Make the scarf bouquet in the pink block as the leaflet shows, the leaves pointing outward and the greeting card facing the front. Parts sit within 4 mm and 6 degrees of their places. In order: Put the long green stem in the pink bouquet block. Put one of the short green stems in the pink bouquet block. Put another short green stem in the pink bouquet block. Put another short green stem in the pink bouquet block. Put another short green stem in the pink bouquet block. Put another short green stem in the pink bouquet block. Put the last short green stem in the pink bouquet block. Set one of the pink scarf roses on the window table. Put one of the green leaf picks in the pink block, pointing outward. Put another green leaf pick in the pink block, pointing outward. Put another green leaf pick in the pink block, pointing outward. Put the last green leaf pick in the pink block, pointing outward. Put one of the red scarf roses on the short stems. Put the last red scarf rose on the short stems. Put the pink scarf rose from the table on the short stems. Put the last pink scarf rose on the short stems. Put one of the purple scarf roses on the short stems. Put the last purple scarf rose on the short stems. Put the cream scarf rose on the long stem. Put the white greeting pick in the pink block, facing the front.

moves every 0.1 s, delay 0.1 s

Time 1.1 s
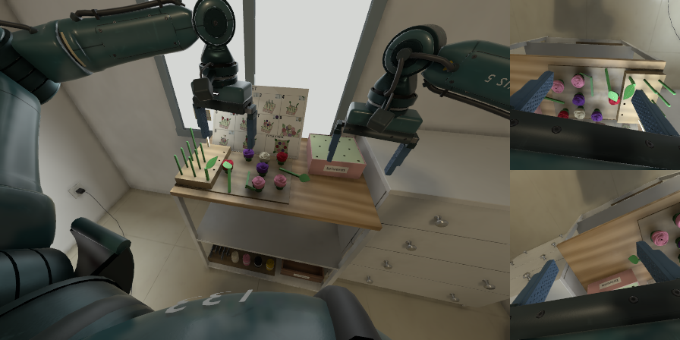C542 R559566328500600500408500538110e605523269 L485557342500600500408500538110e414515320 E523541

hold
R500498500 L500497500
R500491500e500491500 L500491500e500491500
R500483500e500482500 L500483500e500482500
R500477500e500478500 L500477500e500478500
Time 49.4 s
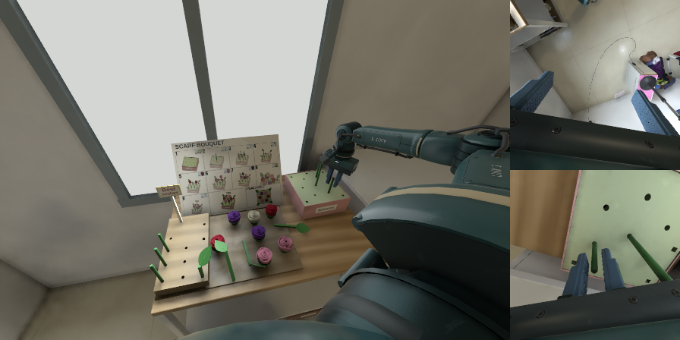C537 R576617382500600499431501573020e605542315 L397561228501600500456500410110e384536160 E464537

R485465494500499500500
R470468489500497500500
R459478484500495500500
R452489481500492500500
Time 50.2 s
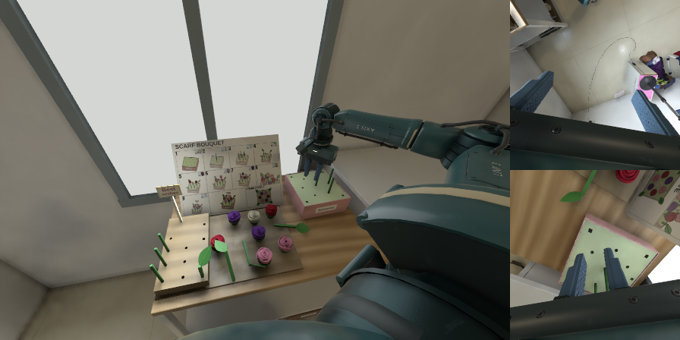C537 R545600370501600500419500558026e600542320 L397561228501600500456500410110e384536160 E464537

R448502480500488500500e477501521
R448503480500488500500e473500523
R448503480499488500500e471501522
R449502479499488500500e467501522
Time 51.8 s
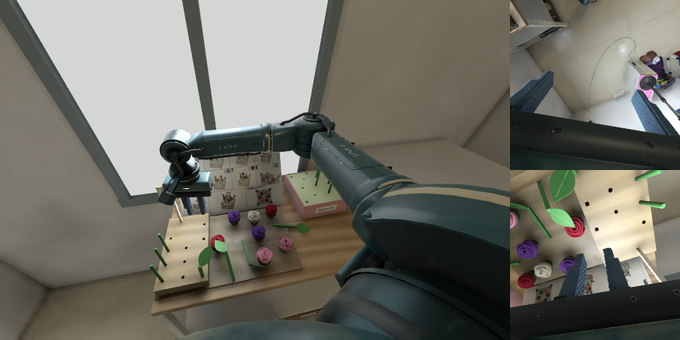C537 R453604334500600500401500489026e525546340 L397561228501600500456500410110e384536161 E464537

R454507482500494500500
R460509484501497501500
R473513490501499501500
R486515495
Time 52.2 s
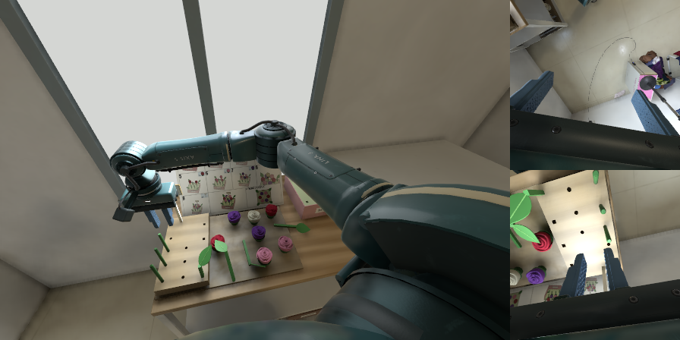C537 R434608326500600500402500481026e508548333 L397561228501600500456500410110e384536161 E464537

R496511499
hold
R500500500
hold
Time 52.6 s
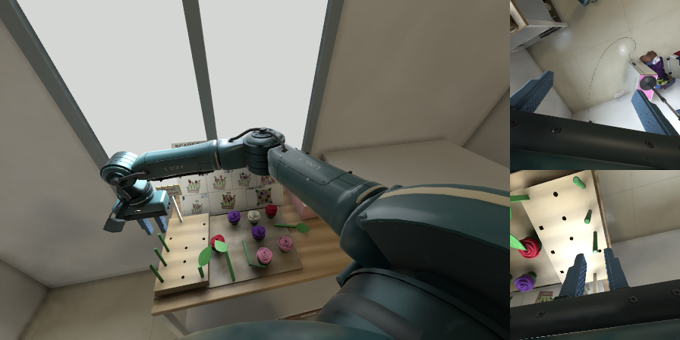C537 R432612325500600500402500481026e507550333 L397561228501600500456500410110e384536160 E464537

hold
hold
R500507501500499500500
R500515501
R500520500
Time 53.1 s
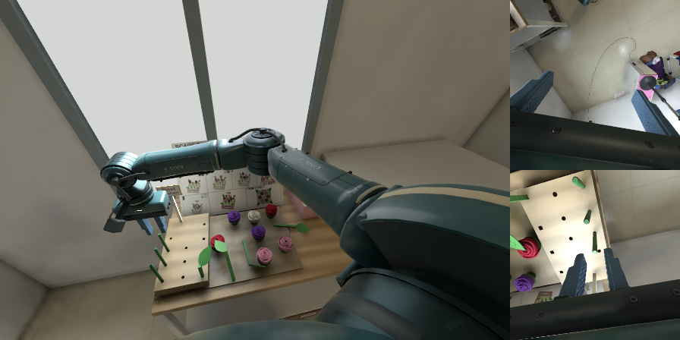C537 R432615325500600500402500480026e506551332 L397561228501600500456500410110e384536160 E464537

R500521500
R500517500
R501513500
R500507500
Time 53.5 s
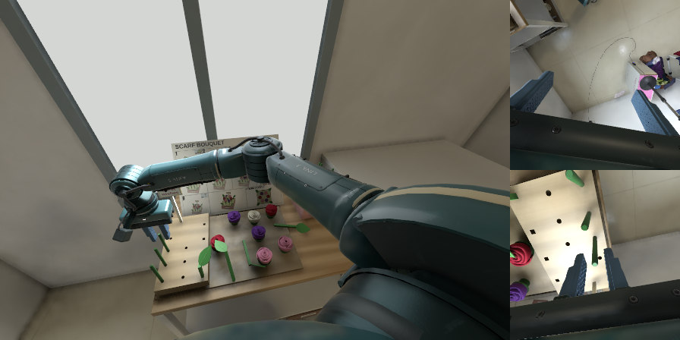C537 R432622325500600500402500480026e506555331 L397561228501600500456500410110e384536160 E464537

hold
hold
R500500500499500500474
hold
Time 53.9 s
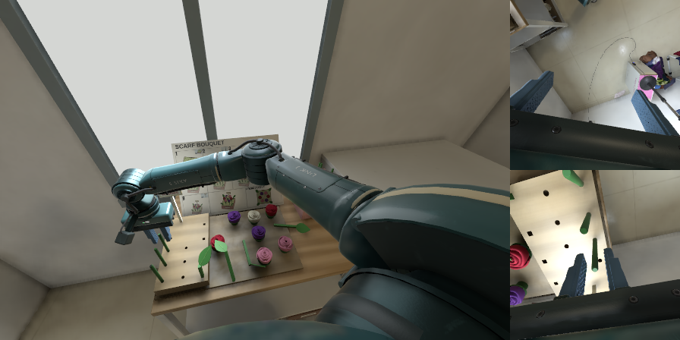C537 R432623325500600500402500480026e506555331 L397561228501600500456500410110e384536160 E464537

hold
hold
hold
hold
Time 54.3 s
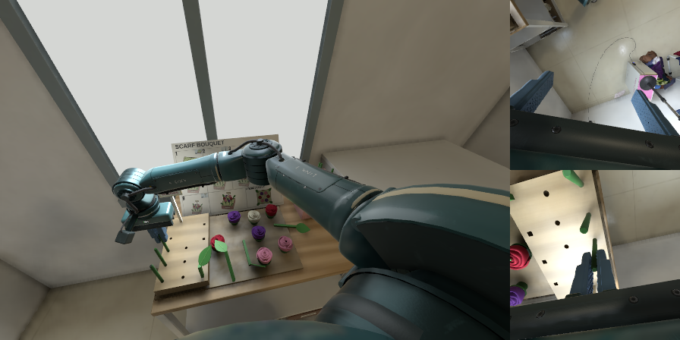C537 R432623325500600499402500480007e506555331 L397561228501600500456500410110e384536160 E464537

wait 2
R500485500
R502469501
R508461505
R517461511500502500500
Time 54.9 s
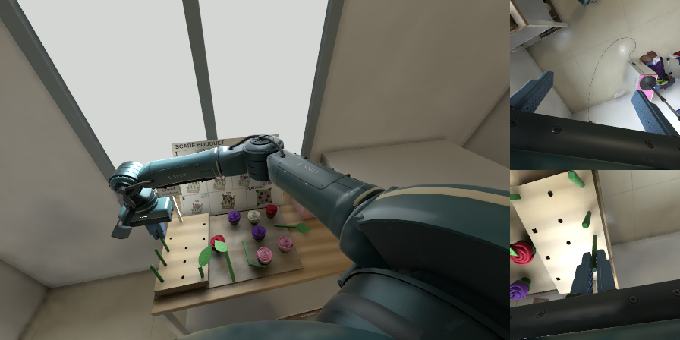C537 R433614326500600499402500480007e508550333 L397561228501600500456500410110e384536160 E464537

R529469518500505500500
R539480524500509500500
R544488528500512500500
R545493529500514499500
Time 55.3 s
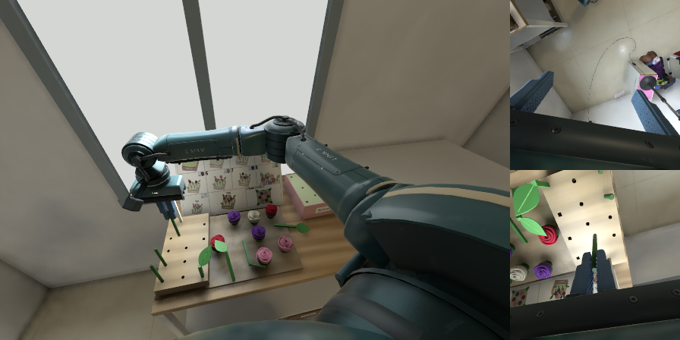C537 R447602335499600500400499490007e525545340 L397561228501600500456500410110e384536160 E464537

R545495529499516499500
R545497529499516499500
R545498528500515500500
R545498528500515500500
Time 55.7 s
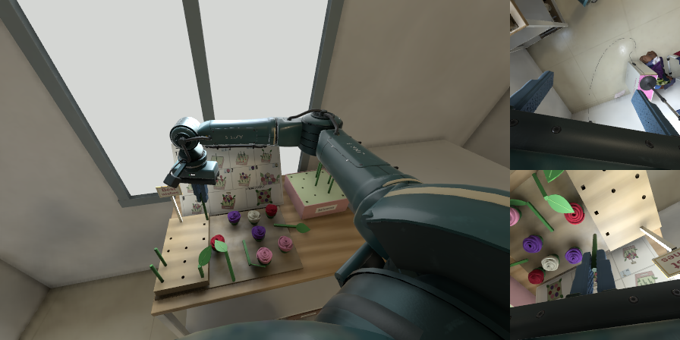C537 R467600347500600499401500514007e545544343 L397561228501600500456500410110e384536160 E464537

R545498529500516499500
R545498529500515499500
R546498528500515500500
R546498528500516500500
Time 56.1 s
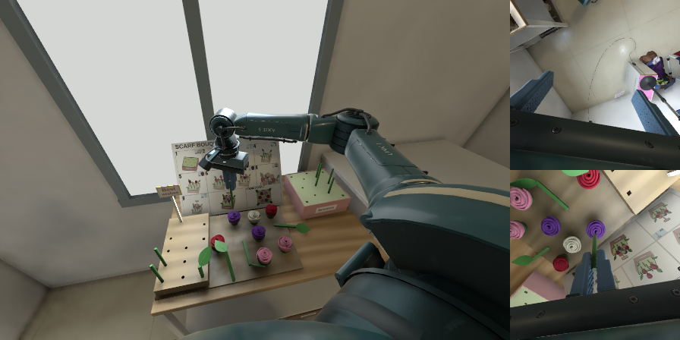C537 R487599360500600500407500537007e562544341 L397561228501600500456500410110e384536160 E464537

R545498529500516499500
R545498529500515499500e528495491
R546498529500515500500
R546497529501515500500
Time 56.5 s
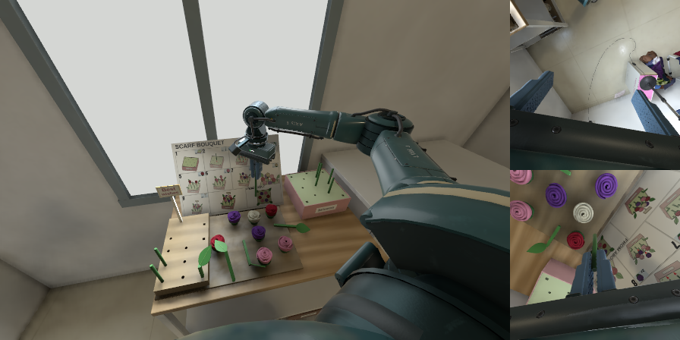C537 R507598373500600499418500558007e575542337 L397561228501600500456500410110e384536160 E464537

R545498529501515499500
R545498529500516499500
R545498528500516500500
R545498528501515500500
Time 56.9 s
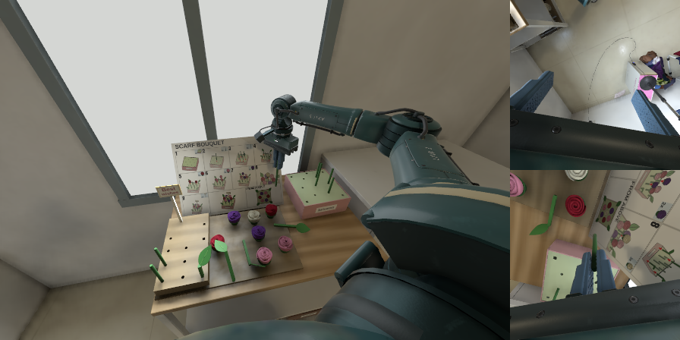C537 R528597386500600499435501576007e582542333 L397560228501600500456500410110e384536160 E464537

R545499529501513500500
R544501529500511500500
R541503526500508500500
R535506522501504499500
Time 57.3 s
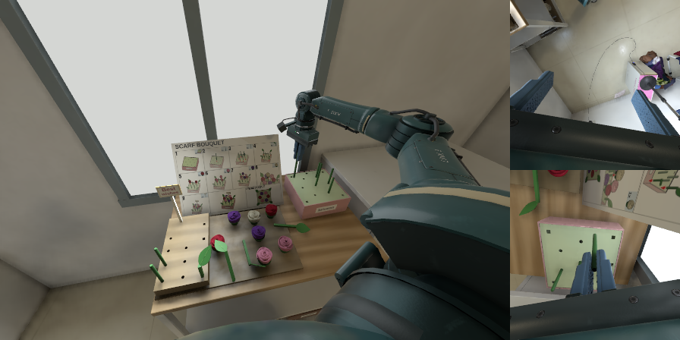C537 R547597398499600499450500587007e584542333 L397560228501600500456500410110e384536160 E464537

R522511514
R510515507
R503511502500500500500
R500504500
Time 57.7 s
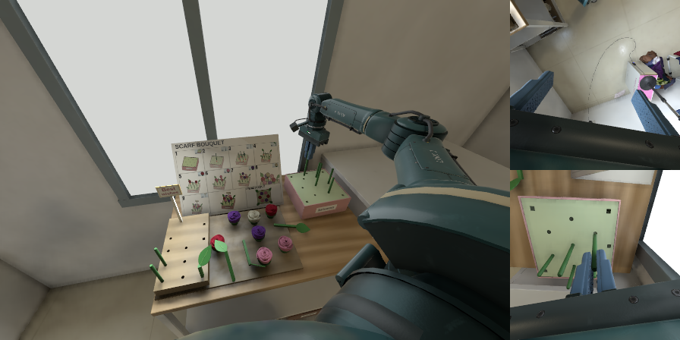C537 R556602404500600500452500588007e582544333 L397560228501600500456500410110e384536160 E464537

hold
hold
hold
R501503501
R502507501
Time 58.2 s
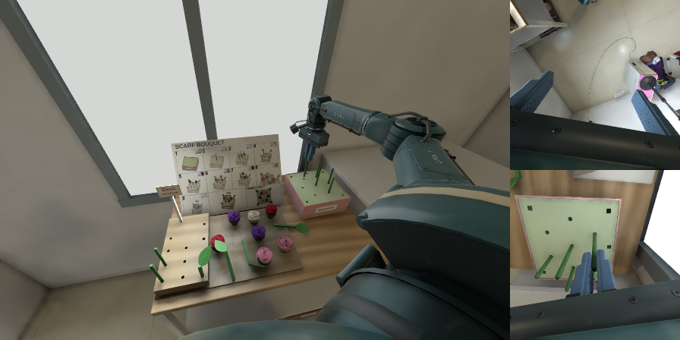C537 R556603404500600500452500588007e582544333 L397560228501600500456500410110e384536161 E464537

R501509500
R500511500
R500515500
R500518500e498502501
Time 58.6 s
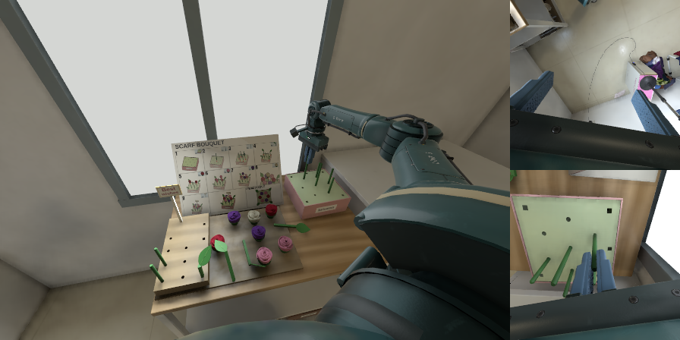C537 R556608404500600500452500588007e582546334 L397560228501600500456500410110e384536161 E464537

R500520500
R500519500
R500515500
R500509500
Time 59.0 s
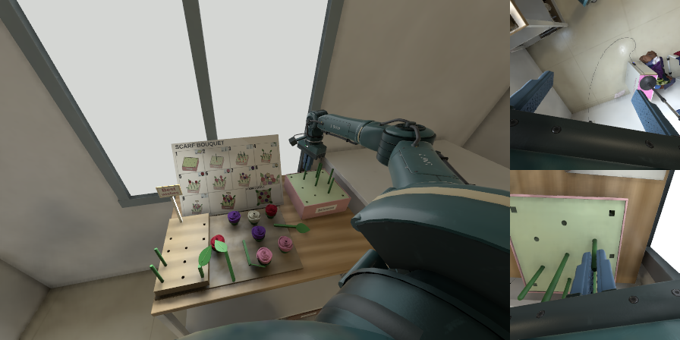C537 R556616404500600500452500588007e581548334 L397561228501600500456500410110e384536160 E464537

R500504500
hold
hold
R500501500500500500513
hold
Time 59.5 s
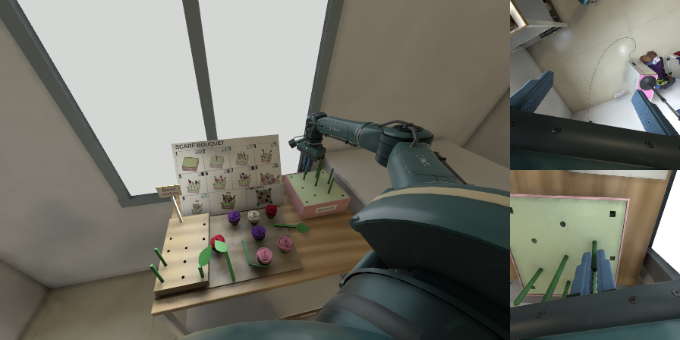C537 R556617404500600500452500588007e581548334 L397561228501600500456500410110e384536160 E464537

hold
R500500500
hold
hold
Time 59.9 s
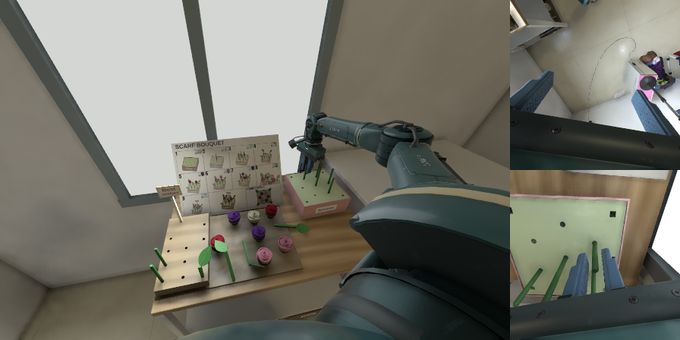C537 R556617404500600500452500588020e581548334 L397561228501600500456500410110e384536160 E464537

hold
hold
hold
hold
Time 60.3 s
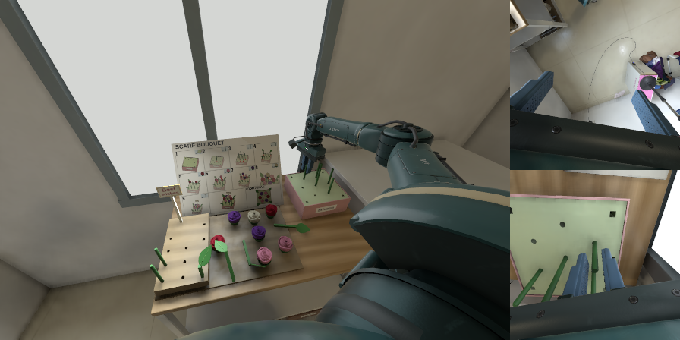C537 R556617404500600500452500588020e581548334 L397561228501600500456500410110e384536160 E464537

hold
R500485500
R497472498
R484472489500499500500
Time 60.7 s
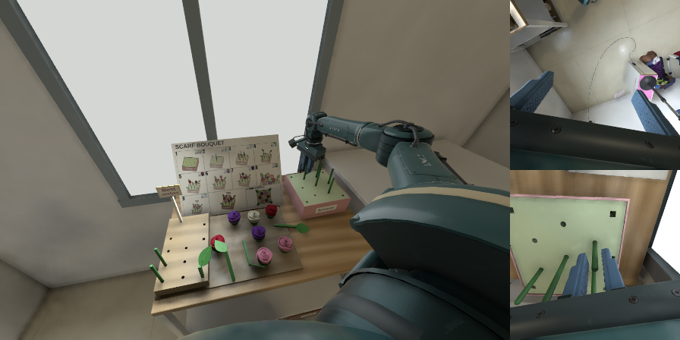C537 R556613404500600500452500588020e582546333 L397561228501600500456500410110e384536160 E464537

R471481479500497500506
R462489472500493500500
R458495469499490500500
R457498469499488500500
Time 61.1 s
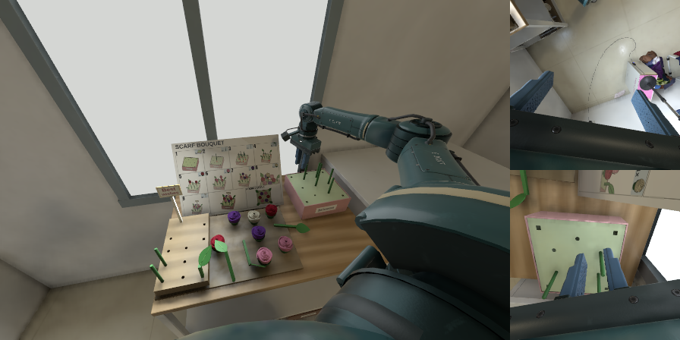C537 R543605394500600500446500584026e585544332 L397561228501600500456500410110e384536160 E464537

R456500468500486500500
R457501468500485500500
R457501468499484500500e488498507
R457500468499484500500
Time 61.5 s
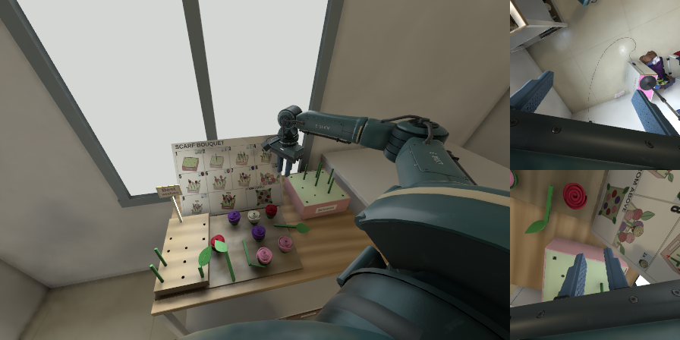C537 R521605378500600500427500568026e582544334 L397561228501600500456500410110e384536160 E464537

R457499469500485500500
R457500469500485500500
R457501469499485501500
R456501468499485501500
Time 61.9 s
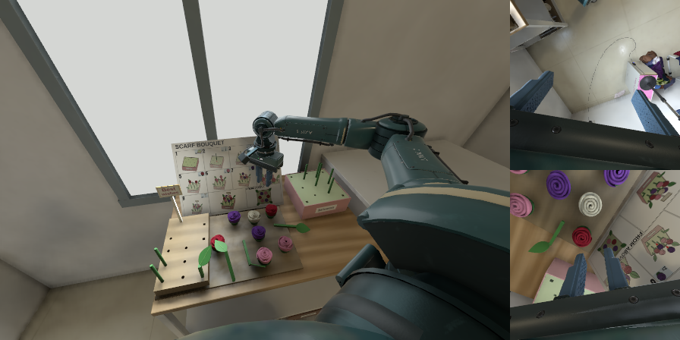C537 R502605364500600500413500549026e572545338 L397561228501600500456500410110e384536160 E464537

R457500468500485500500
R457500468500485500500e467498509
R457500469500485500500
R457500469500485500500
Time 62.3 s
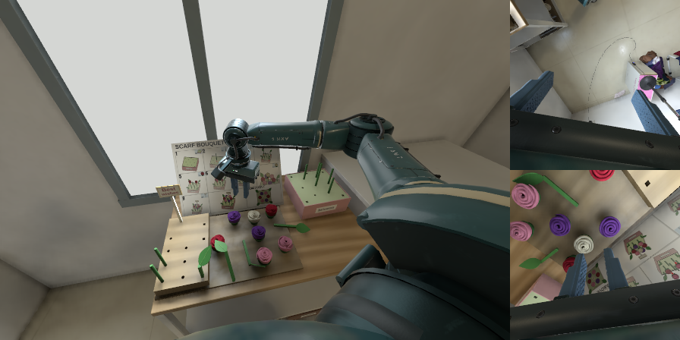C537 R485605352500600500405500530026e557545342 L397561228501600500456500410110e384536160 E464537

R457500468499485500500
R457500469499485501500
R457500469500485501500
R457500468500485500500
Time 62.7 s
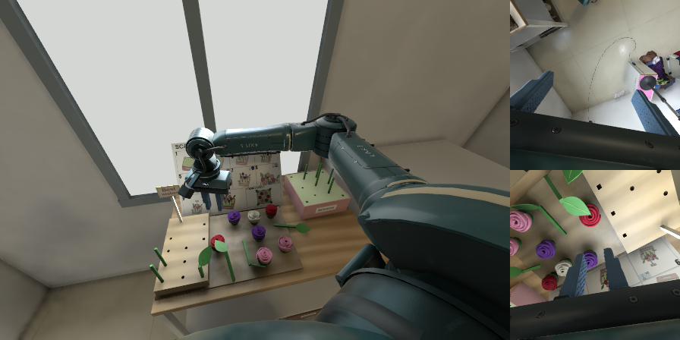C537 R466605338500600500400500507026e538547343 L397561228501600500456500410110e384536160 E464537

R457501468500486500500
R457502469500487501500
R459503469500489501500
R462504472500492500500
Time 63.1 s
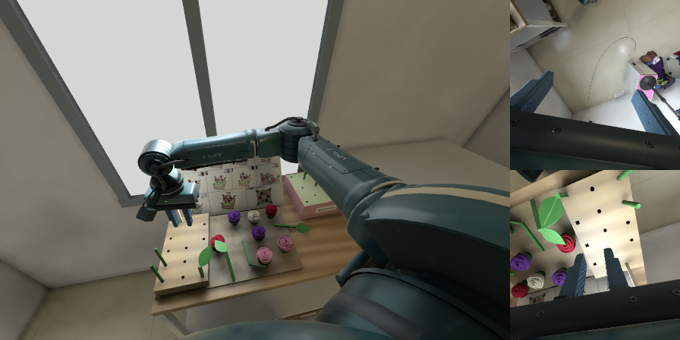C537 R447606323500600500401500486026e518548338 L397561228501600500456500410110e384536160 E464537

R467507476500496500500
R479512484
R490514492
R496509498
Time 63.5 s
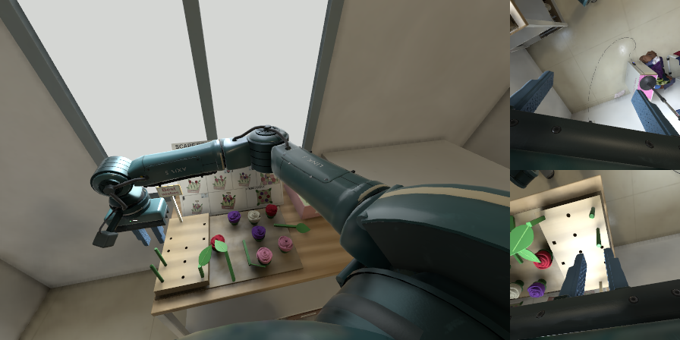C537 R435610314501600500402501481026e507550333 L397561228501600500456500410110e384536161 E464537

hold
R500501500
hold
R500501500500499500500
R500507500
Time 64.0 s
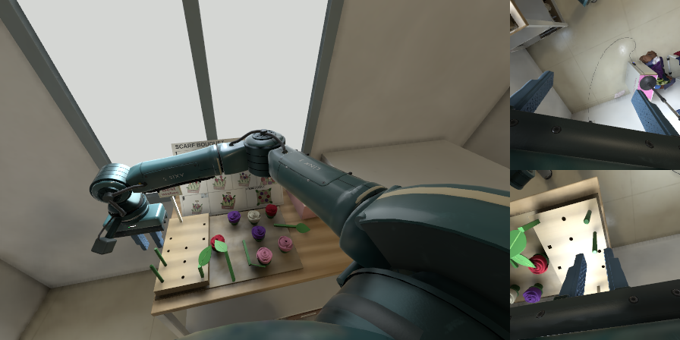C537 R434612314500600500402500481026e507551333 L397561228501600500456500410110e384536160 E464537

R501515500
R501519500
R500519500501499500500
R499517500
